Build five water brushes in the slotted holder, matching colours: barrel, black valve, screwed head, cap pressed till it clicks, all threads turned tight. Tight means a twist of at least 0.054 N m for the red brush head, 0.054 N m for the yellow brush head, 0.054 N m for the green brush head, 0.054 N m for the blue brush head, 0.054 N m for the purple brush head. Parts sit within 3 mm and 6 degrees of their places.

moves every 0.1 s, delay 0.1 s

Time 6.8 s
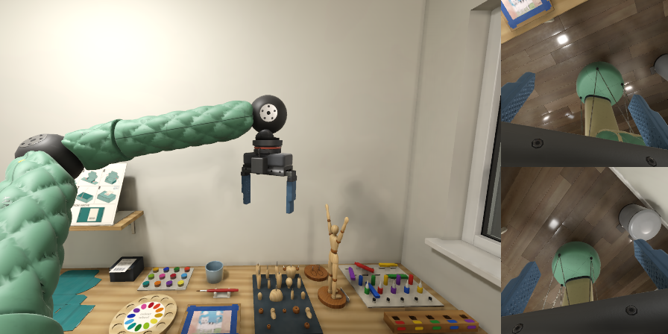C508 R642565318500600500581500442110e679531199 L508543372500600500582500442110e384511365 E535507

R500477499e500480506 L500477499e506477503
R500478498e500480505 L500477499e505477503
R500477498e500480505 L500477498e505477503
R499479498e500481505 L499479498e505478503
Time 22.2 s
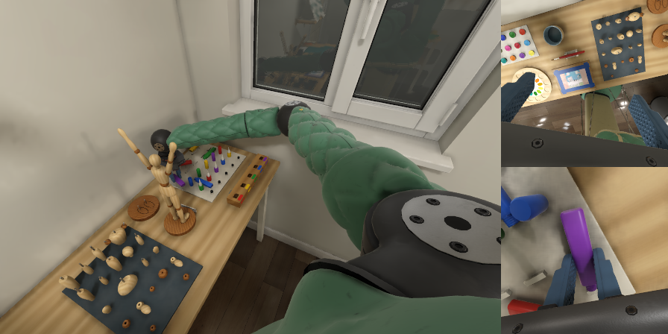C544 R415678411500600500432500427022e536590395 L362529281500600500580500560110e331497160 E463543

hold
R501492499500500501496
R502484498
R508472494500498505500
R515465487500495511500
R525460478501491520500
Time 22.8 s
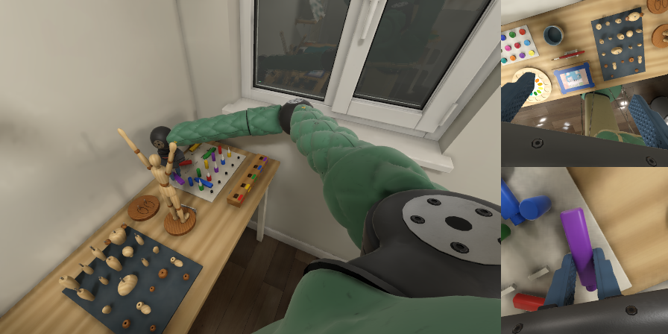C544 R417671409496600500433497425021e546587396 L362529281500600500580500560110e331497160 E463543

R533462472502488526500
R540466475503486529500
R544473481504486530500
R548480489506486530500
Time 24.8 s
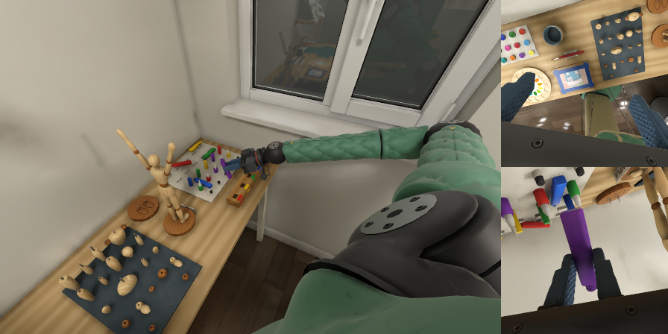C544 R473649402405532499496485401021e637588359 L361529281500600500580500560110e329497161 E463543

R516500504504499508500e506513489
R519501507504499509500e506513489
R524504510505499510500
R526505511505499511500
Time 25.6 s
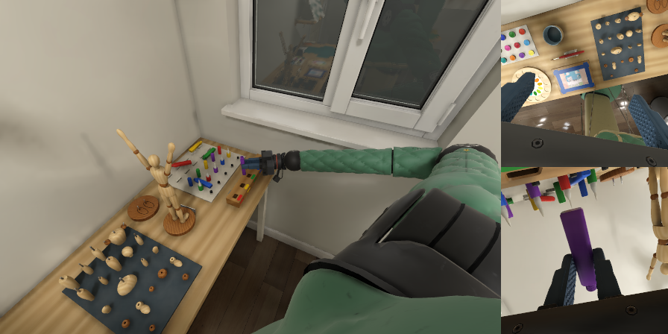C544 R493653414400505502498498400021e644601345 L361529281500600500580500560110e329497161 E463543

R533504558502522504500e500528482
R527502558501524501500
R523501553500523499500
R517502538500517499500
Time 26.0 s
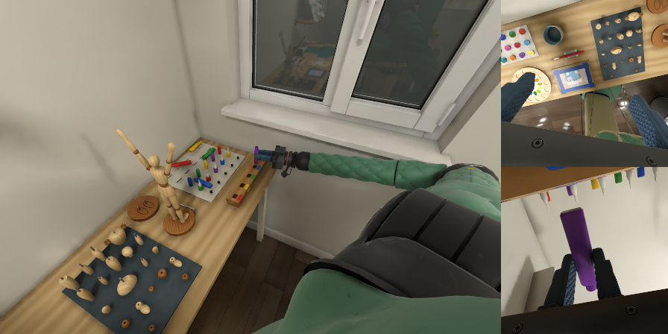C544 R506656436405500530470500405021e644611338 L361529281500600500580500560110e329497161 E463543

R510502523500510500500
R504502509500505500500
hold
hold
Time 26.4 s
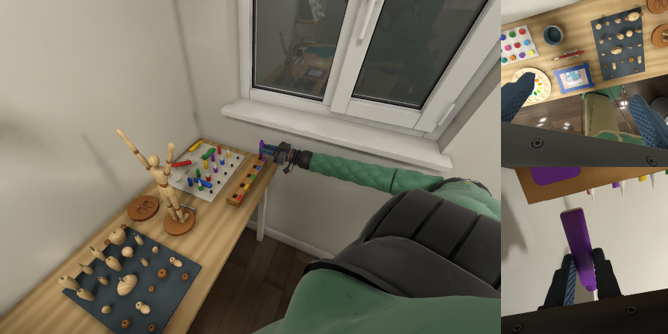C544 R511657445410500543457500410021e643616335 L361529281500600500580500560110e329497161 E463543

hold
hold
hold
R498497498
R497496498
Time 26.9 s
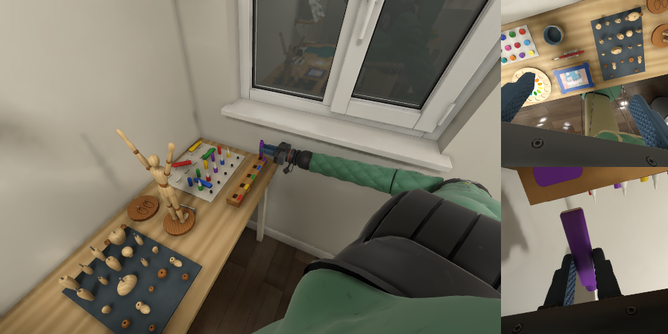C544 R510657445410500543457500410021e643616335 L361529281500600500580500560110e329497161 E463543

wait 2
R500498498
hold
R500500498
R500505498
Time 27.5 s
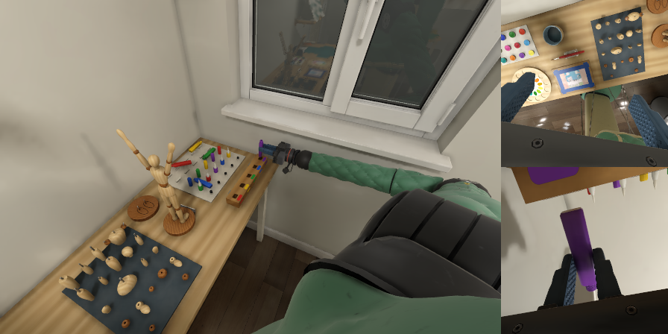C544 R510657445410500543457500410021e643616335 L361529281500600500580500560110e329497161 E463543

R499509498
R499512498
R500510498
hold
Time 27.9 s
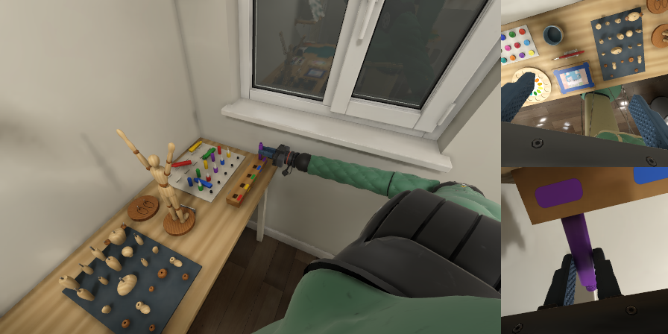C544 R510662445410500543457500410022e641620334 L361529281500600500580500560110e329497161 E463543

hold
hold
R499503499
R499509499e493505504
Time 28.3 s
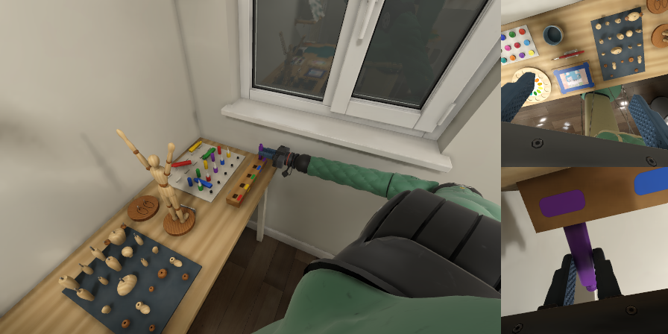C544 R510663445410500543457500410021e641620334 L361529281500600500580500560110e329497161 E463543

R500511498
R500509498
R500506498
R500503498500500500513
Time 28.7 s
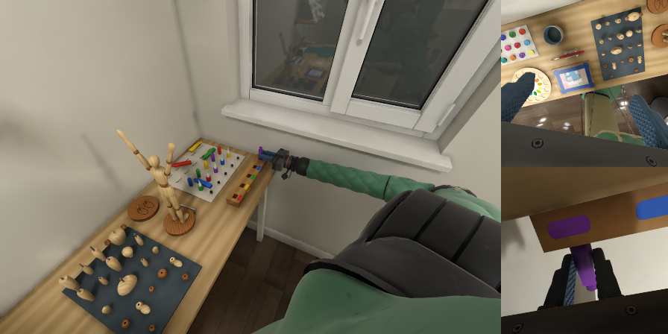C544 R509668445410500543457500410022e639622334 L361529281500600500580500560110e329497161 E463543

hold
hold
hold
R501497499
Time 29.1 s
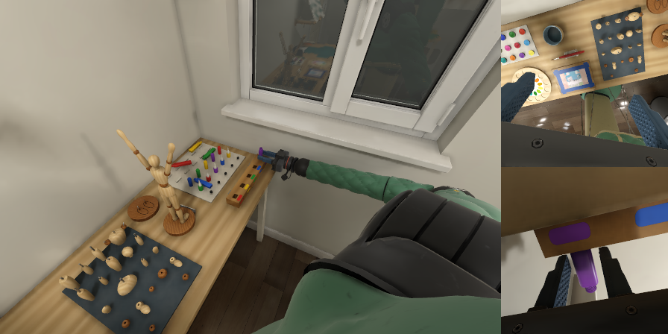C544 R510668445410500543457500410035e639623334 L361529281500600500580500560110e329497161 E463543

R502492498
R504486496
R505482487498502498500
R503482476495505496500
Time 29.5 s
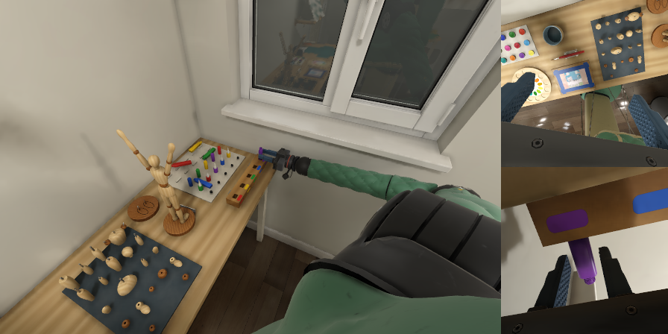C544 R511664443410502544456500410035e642620333 L361529281500600500580500560110e329497161 E463543

R496492462490510491500
R489503456486515488500
R481509464484519485500
R477511480484520485500e480539487
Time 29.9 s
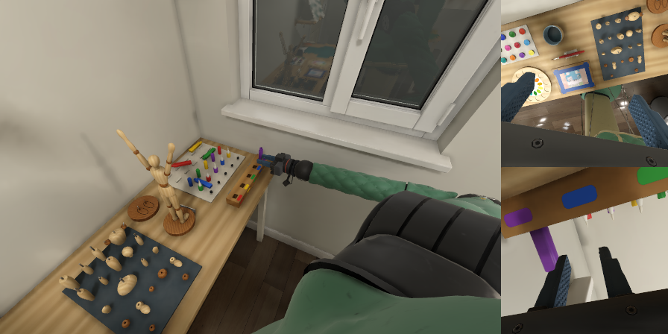C544 R507664429422524558439493421035e647623322 L361529281500600500580500560110e329497162 E463543

R473511496484521485500
R471512505484522485500e451552511
R470510516486521486500e438554518
R472508523488519487500e432546525
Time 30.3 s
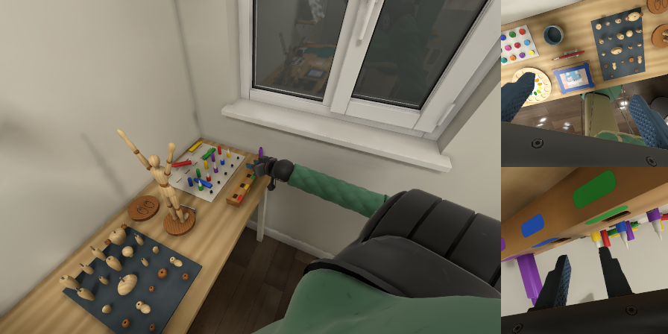C544 R496669430449551569417493444035e630643323 L361529282500600500580500560110e329497162 E463544

R473506530490517489500e432535531
R474504534491515491500e434524535
R481503530494511493500e447515529
R487501521496507495500e462509520
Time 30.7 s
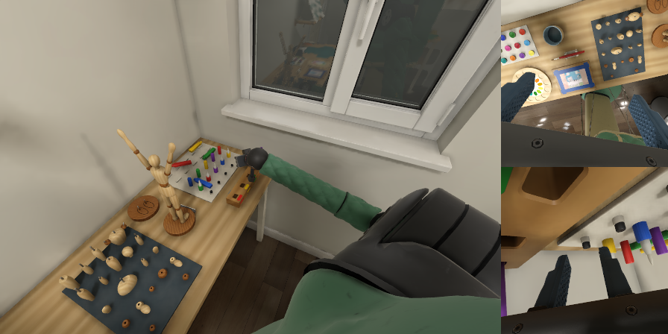C544 R485672443471565570407499463035e606654335 L361529281500600500580500560110e330497161 E463543

R494501510
hold
R502498500500501500500
hold
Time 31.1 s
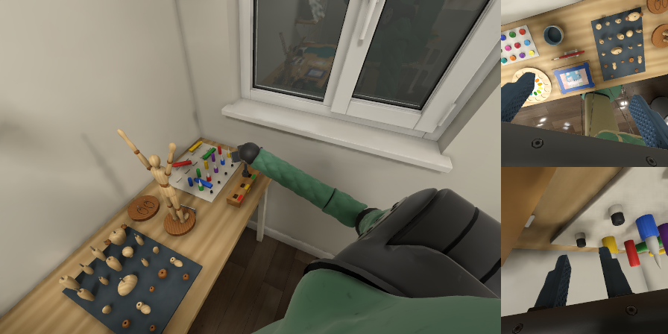C544 R484672446475567570406500466035e601654337 L362529281500600500580500560110e330497161 E463543

hold
hold
hold
hold
